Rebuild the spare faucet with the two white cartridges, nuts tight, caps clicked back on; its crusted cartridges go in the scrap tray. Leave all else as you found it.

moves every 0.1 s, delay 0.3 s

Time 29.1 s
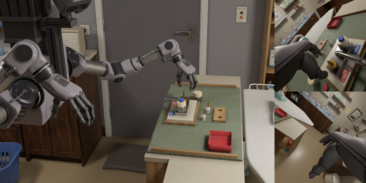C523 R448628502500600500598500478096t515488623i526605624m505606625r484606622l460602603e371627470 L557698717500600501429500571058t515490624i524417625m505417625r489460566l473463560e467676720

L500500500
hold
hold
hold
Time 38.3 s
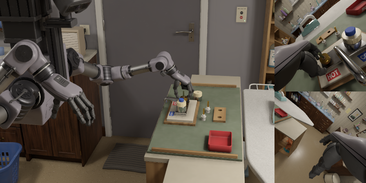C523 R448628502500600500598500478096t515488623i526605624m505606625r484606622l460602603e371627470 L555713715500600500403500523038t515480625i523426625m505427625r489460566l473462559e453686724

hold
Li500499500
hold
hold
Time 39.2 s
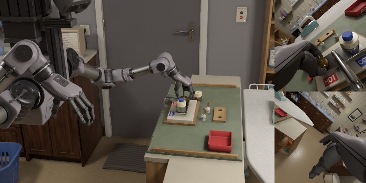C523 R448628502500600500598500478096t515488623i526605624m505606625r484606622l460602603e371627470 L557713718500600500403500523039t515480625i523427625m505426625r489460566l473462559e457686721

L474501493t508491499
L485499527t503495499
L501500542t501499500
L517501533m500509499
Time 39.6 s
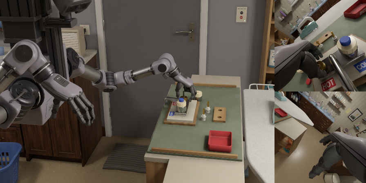C523 R448628502500600500598500478096t515488623i526605624m505606625r484606622l460602603e371627470 L554713710500600500403500523040t514482625i523427625m505426625r489460566l473462559e451687724

L524501508t499501501i499508500
L516500471m500501500
L498500455i500501500m500499500
L480501469i500499500
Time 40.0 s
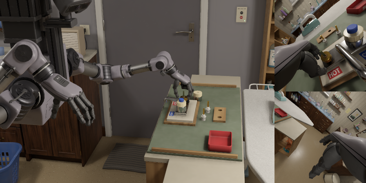C523 R448628503500600500598500478096t515488623i526605624m505606625r484606622l460602603e371627470 L557713722500600500403500523038t516479624i523426625m505427625r489460566l473462559e456685723

L474501494t507491499i500499500
L484500526
L499499540t501499500
L508499520m500510498
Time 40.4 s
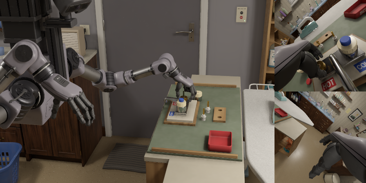C523 R448628502500600500598500478096t515488623i526605624m505606625r484606622l460602603e371627470 L554713710500600500403500523040t514482625i523427625m505427625r489460566l473462559e451687724

L508498490500502501500t499501500i499509499
L506499478500516500500i499507499m500501500
L502500489500529500500i499506499
L501499500500524500500i500501500m500499500
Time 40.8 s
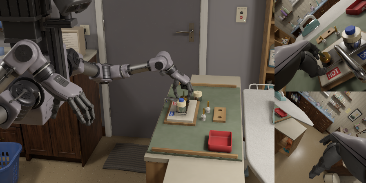C523 R448628503500600500598500478096t515488623i526605624m505606625r484606622l460602603e371627470 L554712719500600500403500523040t516480625i523423626m505427625r489460566l473462559e452684726

Li500499500m500499500
hold
Li500499500
hold
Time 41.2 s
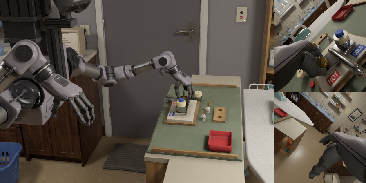C523 R448628502500600500598500478096t515488623i526605624m505606625r484606622l460602603e371627470 L555712715500600500414500550037t515480624i523428625m505427625r489460566l473462559e457683723

hold
Lt500497500i500503500m500503500
Lt500495500i500504500m500505500
Li500504500
Lt500501500i500499500m500505500
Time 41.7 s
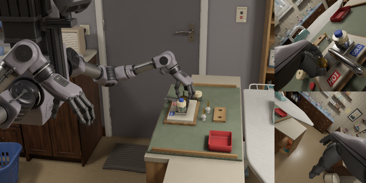C523 R448628502500600500598500478096t515488623i526605624m505606625r484606622l460602603e371627470 L555712714500600500414500550038t515480624i523427625m505427625r489460566l473462559e457683723

Lt501495499i500502499m500502499
Lt501484496i499507498m500506497r500500498l500500498
Lt502478495i499510498m500508497r500500497
Lr500500497l500500497
L500499500t502480495m500509497r500500497
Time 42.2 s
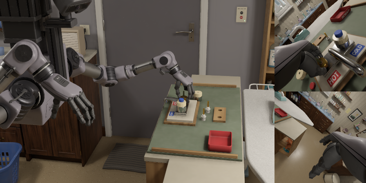C523 R448628502500600500598500478096t515488623i526605624m505606625r484606622l460602603e371627470 L555712714500600500414500550031t515477624i523430625m505431625r489460566l473462559e457683723

Li499510498r500500497l500500498
L500499500t502479495r500500497l500500498
L500498500500498500500t502479494m500510497r500500497l500500498
L500498500500490500500t502478494r500499497l500499498
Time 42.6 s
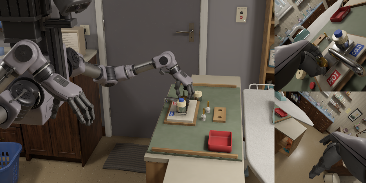C523 R448628502500600500598500478096t515488623i526605624m505606625r484606622l460602603e371627470 L555712714500600500414500550030t515476624i523430625m505431625r489460561l473462556e457683724

L501498500500481500500t503476493i499512497m500512496r500499497l500499498
L501497500501475500500t504473491i499514496m500513495l500499498
L500498500501473500500r500499499
L500499500500474499500t503473491r500499499l500499499
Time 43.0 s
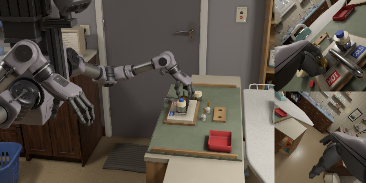C523 R448628502500600500598500478096t515488623i526605624m505606625r484606622l460602603e371627470 L555712715499600500408500538030t514476624i523430625m505431625r488459558l473462553e455684724

L500498500500475499500r500499499
L500490500500483500500
L500479500
L500464501
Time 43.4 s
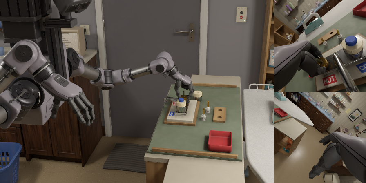C523 R448628502500600500598500478096t515488623i526605624m505606625r484606622l460602603e371627470 L555711715500600500400500501029t515475624i523430625m505432625r488458556l472461551e453689721

L503457501
L520465502500496500500
L538477502500492500500
L551492500500488500500
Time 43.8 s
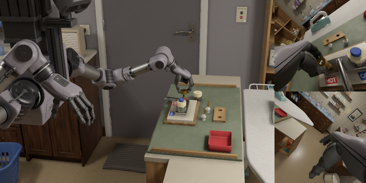C523 R448628502500600500598500478096t515488623i526605624m505606625r484606622l460602603e371627470 L555698715500600500400500496029t515475624i523430625m505432625r488458556l472460551e457685722

L554502501500487501500
L550517501501488501500
L543530500502490500500
L531546499
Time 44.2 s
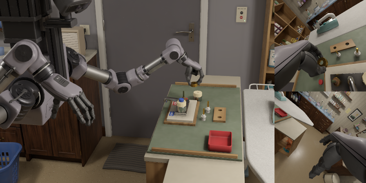C523 R448628502500600500598500478096t515488623i526605624m505606625r484606622l460602603e371627470 L574693715500600499402499480029t515475624i522430625m505432625r488458556l472460551e480683699

L520553500501497499500
L510553501
L505549500
L501537500
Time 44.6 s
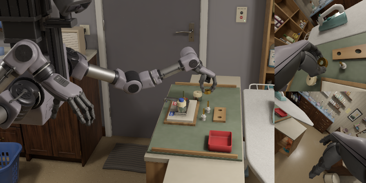C523 R448628502500600500598500478096t515488623i526605624m505606625r484606622l460602603e371627470 L587709715499600499404499471029t515475624i523430625m505432625r488458556l472460551e488679687

L500526500
L500513500
hold
hold
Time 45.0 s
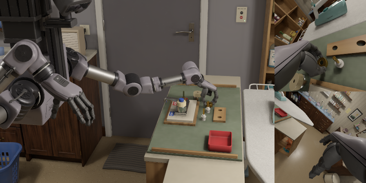C523 R448628502500600500598500478096t515488623i526605624m505606625r484606622l460602603e371627470 L588724715500600500404500471029t515475624i522431625m505432625r488458556l472460551e488681685

hold
hold
L500500500
hold
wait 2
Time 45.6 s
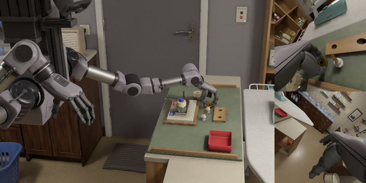C523 R448628502500600500598500478096t515488623i526605624m505606625r484606622l460602603e371627470 L588725715500600500404500471029t515475624i522431625m505432625r488458556l472460551e488681685

L500500500
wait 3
L500502500t502482495i499510498m500509497
L500503500t500495499i500503499m500503499
Lt500501500i500499500m500499500
L499503500
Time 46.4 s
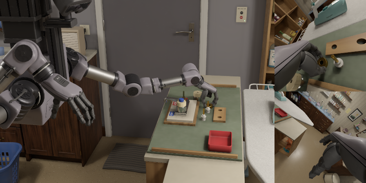C523 R448628502500600500598500478096t515488623i526605624m505606625r484606622l460602603e371627470 L589725715500600500404500471029t515475624i522431625m505432625r488458556l472460551e488681685

Li500499500m500499500
L500501500t501500500i500499500m500499500
L500497500t500502500i500497500m500497500
L500491500t500507500i501493500m500492500r500501503l500501503
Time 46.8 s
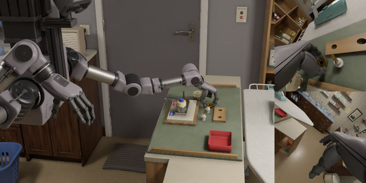C523 R448628502500600500598500478096t515488623i526605624m505606625r484606622l460602603e371627470 L588725715500600500404500471033t515478624i523429625m505430625r488458556l472460551e488681685

L499478500t500508500i501493500m500492500r500502506l500501504
L497465500t500505500i500496500m500495500r500502508l500502505
L491455500m500499500l500501505
L484453500500501500500i500501500r500500504
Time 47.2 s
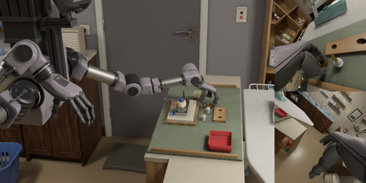C523 R448628502500600500598500478096t515488623i526605624m505606625r484606622l460602603e371627470 L588723715500600500404500471043t515482624i523423625m505424625r488458558l473461553e488681685

L478461500500505500500l500500502
L475472499500509500500l500500501
L474484499500514499500
L475492499499517498500
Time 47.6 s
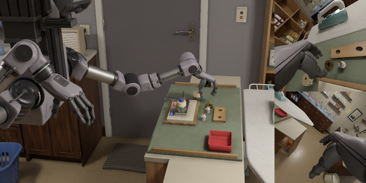C523 R448628502500600500598500478096t515488623i526605624m505606625r484606622l460602603e371627470 L584705715501600500404501472049t515485624i523421625m505421625r489460565l473462559e484682691

L471497500499519498500
L467499499500519498500
L464500499500518498500
L464501499499517498500
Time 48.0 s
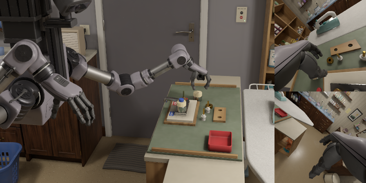C523 R448628502500600500598500478096t515488623i526605624m505606625r484606622l460602603e371627470 L573699715503600500400503492048t515485624i523422625m505422625r489460566l473462559e473686705

L469501499499514499500
L478500498499510499500
L490500499
L497500500
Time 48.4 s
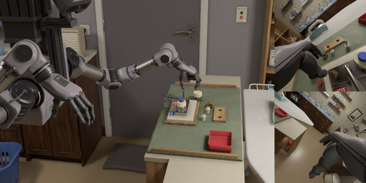C523 R448628502500600500598500478096t515488623i526605624m505606625r484606622l460602603e371627470 L559698715506600500402506516048t515485624i523422625m505422625r489460566l473462559e455681726

hold
hold
hold
L499509500t500496500i500503500m500504500
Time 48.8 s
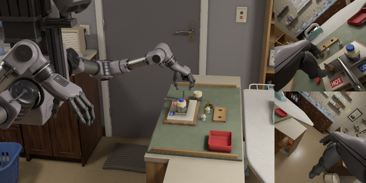C523 R448628502500600500598500478096t515488623i526605624m505606625r484606622l460602603e371627470 L555698714507600499403507522048t515485624i523422625m505422625r489460566l473462559e451677730

L497519499t500493500i499507500m500507500
L497525499t500490500i499510500m500510500
L499524499t500489500i499510500m500510500
L500520500t500491500i500505500m500505500
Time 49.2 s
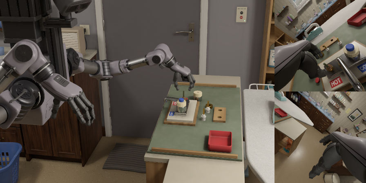C523 R448628502500600500598500478096t515488623i526605624m505606625r484606622l460602603e371627470 L554702715507600499403507522042t515482624i523425625m505425625r489460566l473462559e450678731

L500515500t500497500i500505500m500505500
L500507500t500497500
Lt501492498i500505499m500505498l500500499
Lt501500500i500501500m500501500l500500501
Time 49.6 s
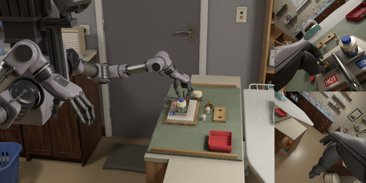C523 R448628502500600500598500478096t515488623i526605624m505606625r484606622l460602603e371627470 L554710714507600499403507522022t515471624i522434625m505435625r489460566l473462559e448682729

L500500500t500498499i500502499m500502499l500500501
Lt499503501i500500501m500500501
L500501500t499498501i500503501m500503501
L499501500t500498501i500504501m500504501
Lt500495500i499506499m500505500
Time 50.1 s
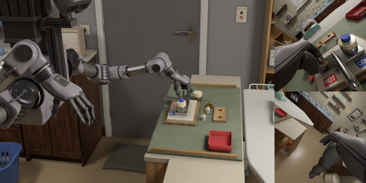C523 R448628502500600500598500478096t515488623i526605624m505606625r484606622l460602603e371627470 L554711714507600499403507522015t515468624i522438625m505438625r489460566l473462560e448683729

Lt500495500i499507499m500506500
Lt500495500i500502499m500501499
Lt501492497i500506498m500504498l500500499
Lt503477490i499513495m500511494r500500498l500500497
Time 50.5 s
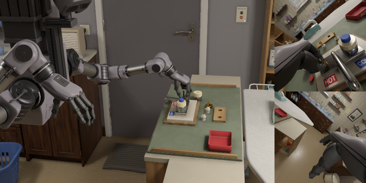C523 R448628502500600500598500478096t515488623i526605624m505606625r484606622l460602603e371627470 L554711714507600499403507522008t515465625i521442626m505442626r489460566l473462560e448682729

Lt505465481i498521491m500519490r500500497
Lt505463479i498523489m500520489r500500497l500500497
Li498523489r500500497l500500498
Lm500520489r500500497l500500498
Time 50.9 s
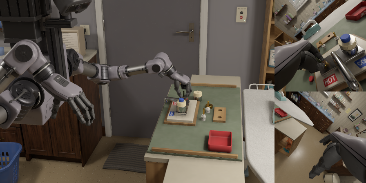C523 R448628502500600500598500478096t515488623i526605624m505606625r484606622l460602603e371627470 L554711714507600499403507522004t515462624i521442626m505443625r489460564l473462558e448682729

Ll500500498
Lr500499497l500500498
hold
Lr500499497l500499498
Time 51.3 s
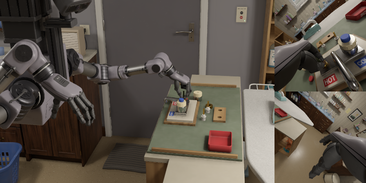C523 R448628502500600500598500478096t515488623i526605624m505606625r484606622l460602603e371627470 L554711714507600499403507522004t515461623i521443626m505443625r489460560l473462555e448682729

hold
hold
Lr500499499l500499499
L499499500
hold
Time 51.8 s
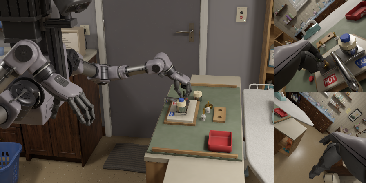C523 R448628502500600500598500478096t515488623i526605624m505606625r484606622l460602603e371627470 L554711714507600499403507522004t515461623i521443626m505443625r488458556l473461552e448682729

L500498500500501501500
L500496500
L500495500499500501500
L500494500
L500494500
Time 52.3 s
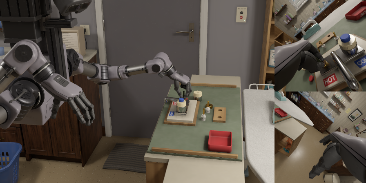C523 R448628502500600500598500478096t515488623i526605624m505606625r484606622l460602603e371627470 L554711714506600499403507523004t515461623i521443626m505442625r488457556l472461552e448682729

L500493500
L501492500t506466481i498523489m500522487l500499499
L501493501
L500495500t505471484m500523486
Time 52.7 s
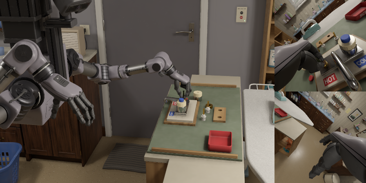C523 R448628502500600500598500478096t515488623i526605624m505606625r484606622l460602603e371627470 L554710714506600498403506523003t515460623i521443626m505442626r488457556l472461552e448682729

L499494501t505469482i498519491m500521488
L499493500
hold
hold
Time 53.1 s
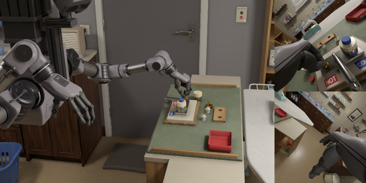C523 R448628502500600500598500478096t515488623i526605624m505606625r484606622l460602603e371627470 L554709714506600498403506523000t516456622i521446625m505442626r488457556l472460551e449681729

hold
L500494501
L500492500
L500492500
